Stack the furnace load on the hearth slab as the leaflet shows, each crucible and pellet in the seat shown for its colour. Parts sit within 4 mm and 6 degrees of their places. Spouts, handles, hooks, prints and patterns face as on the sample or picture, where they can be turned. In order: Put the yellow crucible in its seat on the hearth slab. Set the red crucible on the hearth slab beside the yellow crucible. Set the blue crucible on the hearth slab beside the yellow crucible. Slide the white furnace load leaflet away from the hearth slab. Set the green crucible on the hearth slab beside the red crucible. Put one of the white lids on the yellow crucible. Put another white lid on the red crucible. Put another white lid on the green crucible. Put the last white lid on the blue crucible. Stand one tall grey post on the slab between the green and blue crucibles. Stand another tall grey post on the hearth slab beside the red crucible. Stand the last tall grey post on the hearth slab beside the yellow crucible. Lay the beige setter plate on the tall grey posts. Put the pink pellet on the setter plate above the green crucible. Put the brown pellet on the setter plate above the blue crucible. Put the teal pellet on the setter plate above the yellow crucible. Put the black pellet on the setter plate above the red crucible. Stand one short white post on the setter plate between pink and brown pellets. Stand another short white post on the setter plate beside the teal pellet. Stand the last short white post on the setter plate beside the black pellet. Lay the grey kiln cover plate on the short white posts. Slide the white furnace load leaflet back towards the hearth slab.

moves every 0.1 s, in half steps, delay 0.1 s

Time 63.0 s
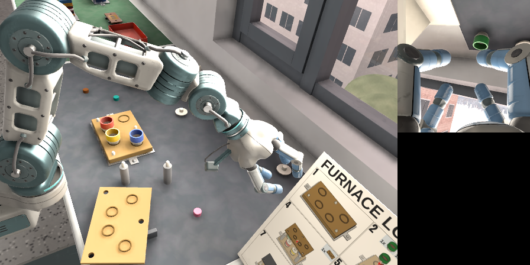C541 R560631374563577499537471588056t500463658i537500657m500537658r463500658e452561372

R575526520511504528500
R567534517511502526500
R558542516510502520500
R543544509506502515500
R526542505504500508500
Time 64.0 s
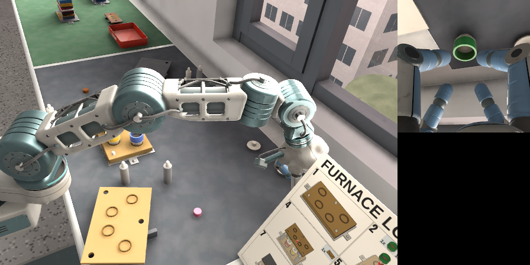C541 R578646380540591506547474584056t500463658i537500657m500537658r463500658e480588373

R500518500
R499538502
R499552502
R500552500
R500544500
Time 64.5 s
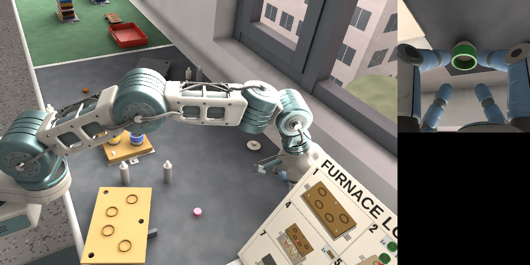C541 R578655380540591506547473584056t500463658i537500657m500537658r463500658e480589373

R500532500
R499516502
hold
R500500500
R500500500
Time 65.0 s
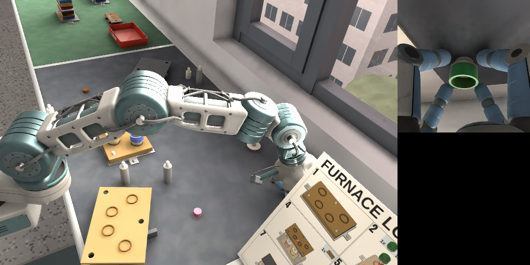C541 R578660380540591506547473584056t500463658i537500657m500537658r463500658e481589374

Rt500507500i495500501m500493500r506500500
Rt500512500i489500501m500488500r512500500
Rt500508500i489500500
Rt500505498i494500498m500493498r507500498
Rt500507496i489500495m500489495r510500495
Rt500512495i483500492m500483492r516500492
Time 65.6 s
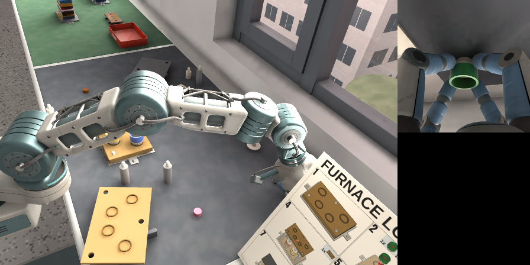C541 R578660380540591506547473584038t500472657i530500658m500528658r472500658e481589373

R500496500t500511495i482500492m500483492r516500493
R497476500t500509497i486500494m500486494r512500495
R491452506t500507497i489500495m500489495r509500496
R465436521500496500500
R439436535500492500500
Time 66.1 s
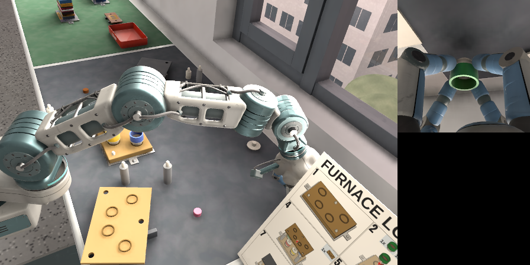C541 R575652382541591507546473584036t500473657i529500657m500527657r473500656e477583374

R451458526i488500495m500488495r510500496
R481486509499498502500t500509497i486500494m500486494r512500495
Rt500510496i484500493m500484493r514500494
R502502501i483500493r515500494
hold
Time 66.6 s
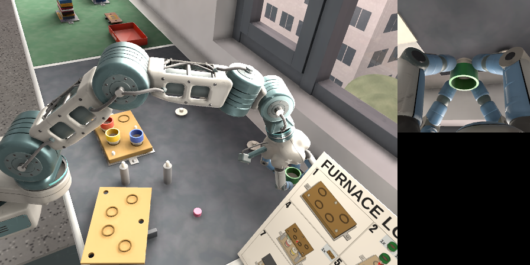C541 R569647385540591507544474586035t500473657i529500657m500527657r473500656e472576375

R496500505502498501500
R495500516
R489498532500496500500
R482498551500494500500
R474498565502492501500e486486519
